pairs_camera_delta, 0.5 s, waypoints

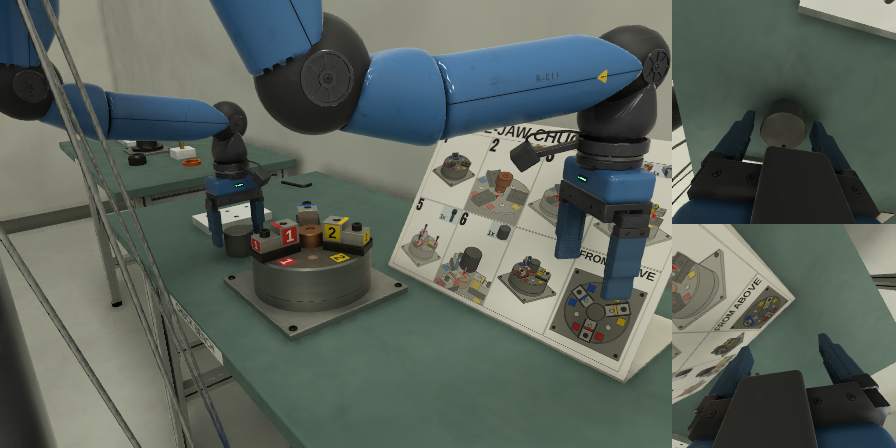R 296 50 562, 3 93 36, 5 35 -93, 94. L -196 20 970, 3 93 35, 79 -24 57, 80. Base. Camera 398, -3 -93 -35

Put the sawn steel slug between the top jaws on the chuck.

R: position x=+0 y=+0 z=+0 | L: position x=+0 y=+0 z=+0 grip=-38 | base forward=+0 left=+0 turn_left=+0.0
